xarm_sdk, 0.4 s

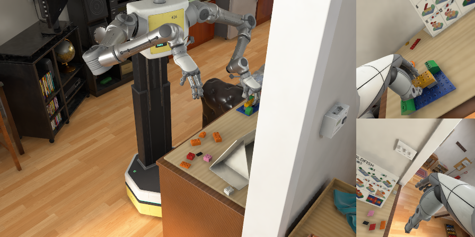R 659 -201 457, 0 0 -100, 100 0 0, 104, tips 9 -10 133, 25 112 135, 7 113 135, -11 113 131. L 411 399 61, 1 3 -100, -97 -23 -2, 25, tips 15 -29 134, 26 -71 135, 7 -71 135, -12 -47 60. Base. Camera 1718 -912 1187, -70 43 -57, 53 85 -2
right.set_servo_cartesian([658.6, -200.6, 457.2, -179.9, 0.0, 90.0])
right.set_gripper_position(850)
right.move_thumb(8.8, -10.0, 133.1)
right.move_index(24.9, 112.2, 134.9)
right.move_middle(6.5, 112.7, 135.3)
right.move_ring(-11.4, 113.1, 131.3)
left.set_servo_cartesian([410.6, 398.6, 60.7, -178.9, 1.6, -76.8])
left.set_gripper_position(208)
left.move_thumb(15.1, -29.5, 133.7)
left.move_index(25.7, -70.8, 134.9)
left.move_middle(6.6, -71.1, 134.8)
left.move_ring(-11.5, -46.9, 60.2)
base.move(0.0, 0.0, 0.0)

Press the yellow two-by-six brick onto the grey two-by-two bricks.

right.set_servo_cartesian([659.1, -201.0, 456.8, -179.9, 0.0, 90.0])
left.set_servo_cartesian([409.4, 398.7, 46.3, -179.1, 1.6, -76.7])
left.set_gripper_position(86)
left.move_thumb(19.1, -63.4, 120.8)
left.move_index(23.4, -53.8, 129.2)
left.move_middle(5.8, -54.1, 127.9)
left.move_ring(-11.5, -47.0, 60.2)
